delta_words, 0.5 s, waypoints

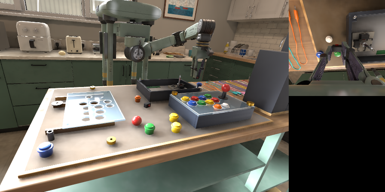R 310 194 861, 1 100 -1, -96 1 -29, 27. Base. Camera 305, 3 38 93, 100 -8 0

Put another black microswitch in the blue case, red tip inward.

R left 104 up 12 near 4 ccw 5 tipleft 1 close 10 B499500500
